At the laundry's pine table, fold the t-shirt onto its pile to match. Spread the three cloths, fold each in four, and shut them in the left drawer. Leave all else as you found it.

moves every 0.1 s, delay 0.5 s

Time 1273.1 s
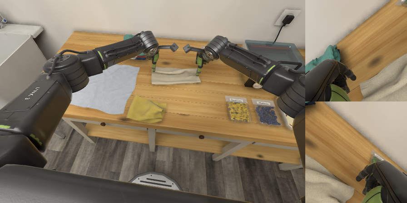C557 R557632385500600501513499599050t515503624i515591625m506544574r490540566l478539560e591571291 L503632392500600501487501401048t515496625i514409625m507457574r490460566l479461559e440573314 E508556

R509494474 L488493479
R508496475 L488496480
R507497477 L490497482
R505499482 L492499486
R503500488 L494500490
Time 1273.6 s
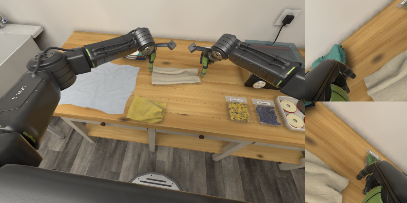C557 R560626377500600501513499599053t515500624i515593625m506544574r490540566l478539560e600567286 L499626385500600501487501401053t515500624i515407625m507457574r490460566l479461559e431571314 E508556

R501500494 L497500495500500500500
R500500497
R500500498 L500500498
hold
Rt500508500i500493500 Lt500493500i500506500
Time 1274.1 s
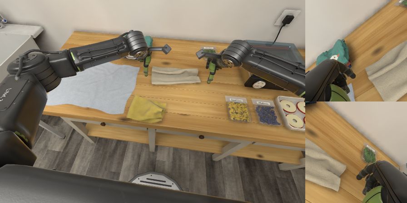C557 R564624366500600501513499599053t515500624i515593625m506544574r490540566l478539560e609566279 L493624377500600501487501401053t515500624i515407625m507457574r490460566l479461559e421571311 E508556

R499500500500498500500t500514500i500487500 L500501498t500487500i500512500
R498501502500496500500t500514500i500487500 L502501498t500488500i500512500
R497502504500493500500t500512500i500488500 L504502497500499500500t500489500i500512500
R496503505500490500500t500510500i500493500 L506503496500498500500t500490500i500512500
R496504506501488500500i500495500 L507505496t500491500i500505500
R495506507501486500500t500501500i500496500 L508506495500498500500t500501500i500502500
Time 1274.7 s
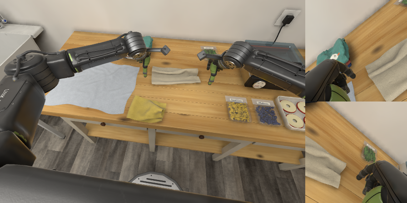C557 R564624365500600501512500599047t515504624i515589625m506544574r490540566l478539560e610566278 L493624376500600501487501401047t515496624i515411625m507457574r490460566l479461559e421572311 E508556

R495506507500485500500t500498500i500499500 L507506496t501492499i502512498m500500499r500500499l500500499
R495506507500486500500t501509498i501489498m500500499r500500499l501500499 L506506496500498500500t500497500i500503500m500499500r500499500l500500501
R495507506500486500500t500502500i500498500m501500500r500500499l501500500e487502511 L505507496500498500500t501485497i501513497m500500499r500499499l500500499
R495508505500485500500t501512498i501488498m500500499r500500499l500500499 L505508496500498500500t500501501i499496501m500500501r500500501l500500501
R496507505500485500500t499497501i499504501m500500501r500500501l500500501 L505509496500498500500t500503501
